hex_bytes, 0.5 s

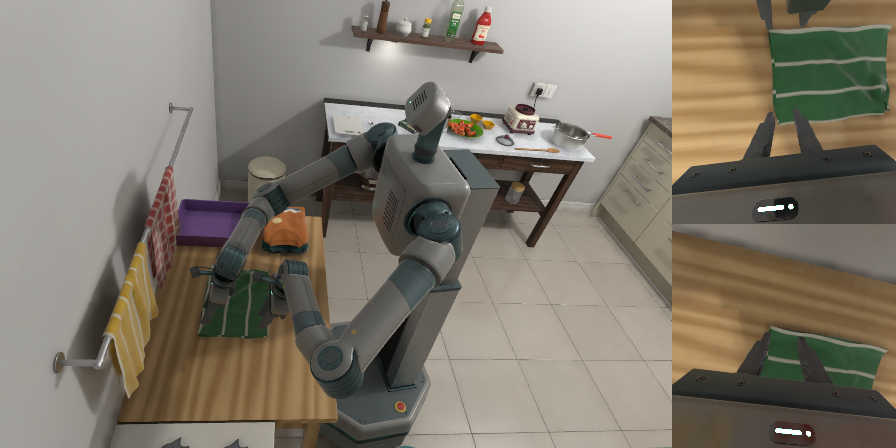R -251 1158 868, -31 95 -1, -12 -3 99, 50. L -76 1159 861, -31 95 7, -12 -11 99, 35. Base. Camera 1238, 9 65 76, 99 -13 0

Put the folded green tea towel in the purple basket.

7FE7F88028008008009CA7F883780084E812815BA4800800800
